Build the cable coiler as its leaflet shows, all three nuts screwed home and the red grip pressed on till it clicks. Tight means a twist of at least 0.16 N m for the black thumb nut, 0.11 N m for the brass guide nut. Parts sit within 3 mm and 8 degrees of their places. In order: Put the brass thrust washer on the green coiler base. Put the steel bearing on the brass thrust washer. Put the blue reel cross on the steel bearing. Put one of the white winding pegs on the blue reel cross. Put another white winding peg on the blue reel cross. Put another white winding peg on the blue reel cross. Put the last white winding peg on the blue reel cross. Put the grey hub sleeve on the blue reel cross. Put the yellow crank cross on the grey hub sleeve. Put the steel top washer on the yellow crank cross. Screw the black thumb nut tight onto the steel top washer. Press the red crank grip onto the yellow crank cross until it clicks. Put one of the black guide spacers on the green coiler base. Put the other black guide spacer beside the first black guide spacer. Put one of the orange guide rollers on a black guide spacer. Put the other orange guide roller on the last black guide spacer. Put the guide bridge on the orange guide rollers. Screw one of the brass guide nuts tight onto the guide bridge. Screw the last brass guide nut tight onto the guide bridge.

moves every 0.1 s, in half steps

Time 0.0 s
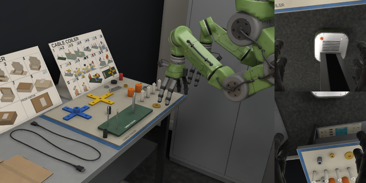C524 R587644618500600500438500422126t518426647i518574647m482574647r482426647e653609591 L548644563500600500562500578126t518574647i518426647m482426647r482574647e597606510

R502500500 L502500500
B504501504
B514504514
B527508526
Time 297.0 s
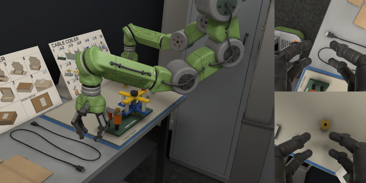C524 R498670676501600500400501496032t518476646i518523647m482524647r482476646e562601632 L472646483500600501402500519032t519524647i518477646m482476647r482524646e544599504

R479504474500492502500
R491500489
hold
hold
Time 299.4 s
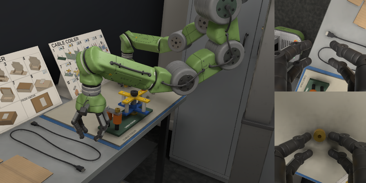C524 R496679674500600500400500493026t518479646i518521647m482521647r482478646e560602632 L472646483500600500402500519032t519524647i518477646m482476647r482524646e544600504

Rt500504500i500498500m500498500r500503500
Rt500503499i500494498m500495498r500505498
Rt500507496i500487494m500490495r500509495
Rt500511495i500482492m500484493r500515493
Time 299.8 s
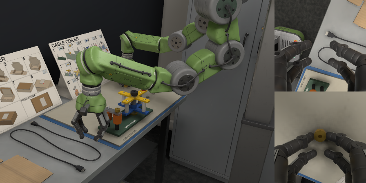C524 R496679674500600500400500493017t518483646i518516646m482513645r482487645e560602632 L472646483500600500402500519032t519524647i518477646m482476647r482524646e544600504

Rr500512495
Rt500512495i500482493m500492497r500508497
hold
hold
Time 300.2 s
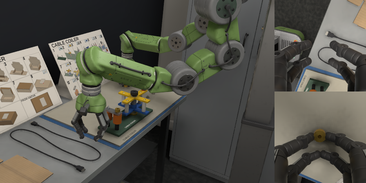C524 R496679674500600500400500493015t518484646i518515646m482506642r482494642e560602632 L472646483500600500402500519032t519524647i518477646m482476647r482524646e544600504

R502494500 L504494500
R502484500e496482502 L504484500e498486500
R502474500e496470502 L502474500e498474500
R504474500e496470502 L502474500e498474500
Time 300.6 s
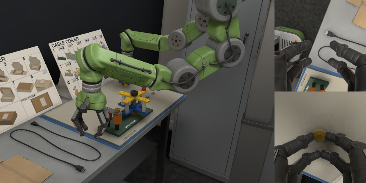C524 R496676674500600500400500493015t518484646i518515646m482506642r482494642e560599632 L472642483500600500402500519032t519524647i518477646m482476647r482524646e544597504

R504486498 L502486500
hold
L502500500
hold
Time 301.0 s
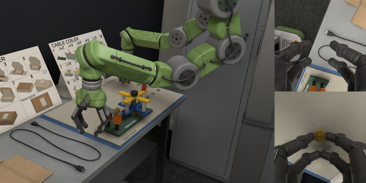C524 R496674674500600500400500493015t518484646i518515646m482506642r482494642e560598632 L472641483500600500402500519032t519524647i518477646m482476647r482524646e544595504

hold
R499494494500496500500
R494492487500490500500
R487490475500480500500
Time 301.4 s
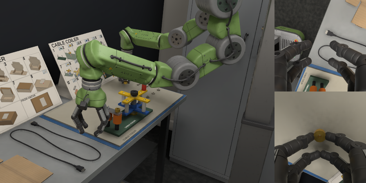C524 R495674673500600500401500490015t518484646i518515646m482506642r482494642e560598631 L472641483500600500402500519032t519524647i518477646m482476647r482524646e544595504

R479486462500472500500
R469482447500462500500
R462482434500452500500
R458480422498444500500
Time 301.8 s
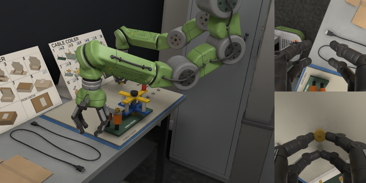C524 R489671662500600501407500462015t518484646i518515646m482506642r482494642e557598627 L472641483500600500402500519032t519524647i518477646m482476647r482524646e544595504

R459480414498440500500
R461478412500438500500
R465480410500438500500
R469480407498438500500
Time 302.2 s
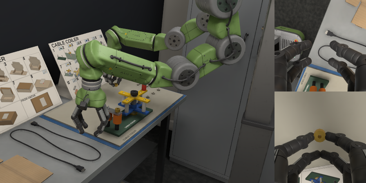C524 R479666642500600501435501424015t518484646i518515646m482506642r482494642e553596619 L472641483500600500402500519032t519524647i518477646m482476647r482524646e544595504

R472480407498438500500
R476480406498438500500
R480478406498438500500
R484478405500438500500
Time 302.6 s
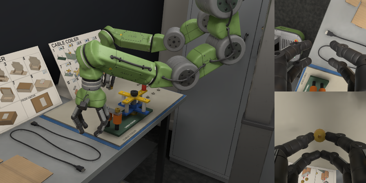C524 R473662621500600500477500403015t518484646i518515646m482506642r482494642e550595610 L472641483500600500402500519032t519524647i518477646m482476647r482524646e544595504

R490480402500438500500
R492480404498438500500
R496480404498440500500
R500478403498440500500
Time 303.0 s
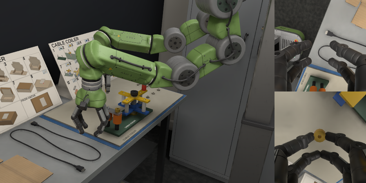C524 R471658600500600501524500403015t518484646i518515646m482506642r482494642e548594601 L472641483500600501402500519032t519524647i518477646m482476647r482524646e544595504

R504480403498438500500
R508480402498438500500
R512478404500438500500
R516480403500440500500
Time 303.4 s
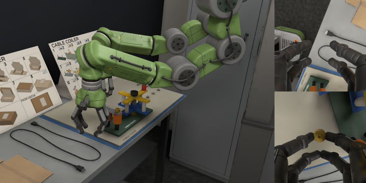C524 R472654578500600501566500425015t518484646i518515646m482506642r482494642e548592591 L472641483500600500402500519032t519524647i518477646m482476647r482524646e544595504

R520480403498440500500
R525478404498438500500
R527480408498440500500
R527484420498448500500
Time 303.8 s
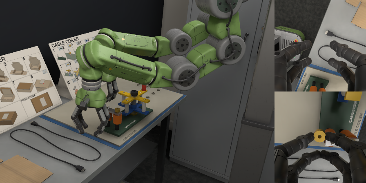C524 R477650556500600500593500463015t518484646i518515646m482506642r482494642e550590582 L472641483500600501402500519032t519524647i518477646m482476647r482524646e544595504

R524486437498458500500
R519490457500470500500
R513494474500482500500
hold
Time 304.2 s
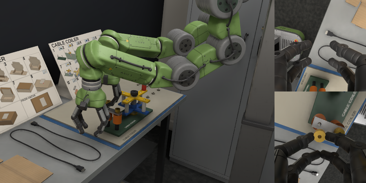C524 R480648546500600500599500486015t518484646i518515646m482506642r482494642e551589577 L472641483500600501402500519032t519524647i518477646m482476647r482524646e544595504

hold
R502498502
hold
R504498503
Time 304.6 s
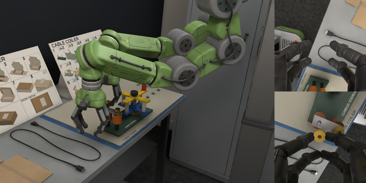C524 R480648545500600500599500487015t518484646i518515646m482506642r482494642e551589577 L472641483500600501402500519032t519524647i518477646m482476647r482524646e544595504

R504502516
R503508528
R503510522
R503510510t500513495i500483494
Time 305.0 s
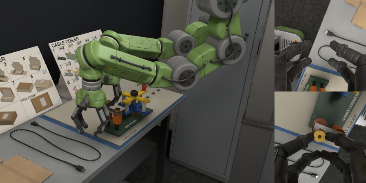C524 R480650549500600500599500487015t518484646i518515646m482506642r482494642e552591579 L472641483500600501402500519032t519524647i518477646m482476647r482524646e544595504

R504508502
R504508500
R502510500
R502510502
